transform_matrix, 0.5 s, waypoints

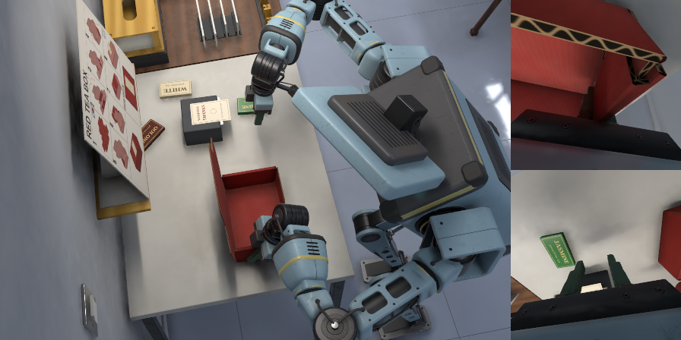R 441 -314 900, 17 -2 -99, 8 100 0, 42. L 529 83 826, 50 0 -86, 0 100 0, 9. Base. Camera 566 789 2468, -5 -51 -86, -98 17 -5
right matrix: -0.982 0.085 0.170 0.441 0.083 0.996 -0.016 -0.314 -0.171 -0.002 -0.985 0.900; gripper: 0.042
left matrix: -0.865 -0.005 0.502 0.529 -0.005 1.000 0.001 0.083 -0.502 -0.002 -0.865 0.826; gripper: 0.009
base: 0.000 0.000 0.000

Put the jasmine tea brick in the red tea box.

right matrix: -0.992 0.124 0.011 0.441 0.124 0.992 0.001 -0.408 -0.011 0.002 -1.000 0.845; gripper: 0.079
left matrix: -0.864 -0.005 0.504 0.529 -0.005 1.000 0.002 0.083 -0.504 -0.001 -0.864 0.826; gripper: 0.006
